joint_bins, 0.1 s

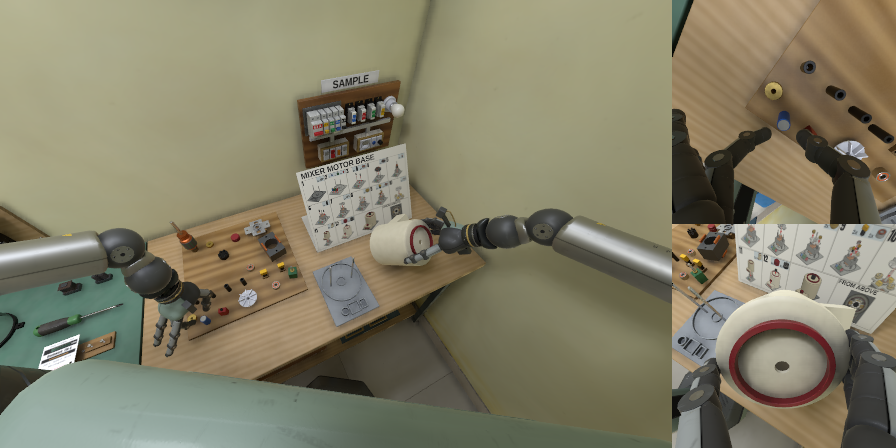R joints 67 63 -89 102 -34 6 152, 568 -198 973, 32 60 -74, 88 -47 0, 126, tips 0 -81 142, 23 73 147, 0 76 145, -23 73 147. L joints 92 85 -128 123 -61 -18 -81, 301 419 895, -2 1 -100, 91 -41 -3, 28, tips 0 23 145, 23 -103 129, 0 -22 146, -23 -101 131. Torso joints 850. Base. Head 7 51. Camera 130 9 1571, 62 7 -78, 11 -99 0

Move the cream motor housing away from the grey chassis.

141 121 122 121 113 131 126 252 128 128 128 128 128 128 128 128 128 128 128 128 128 128 128 128 128 128 128 56 128 128 128 128 128 128 128 128 128 128 128 128 128 128 128 128 128 128
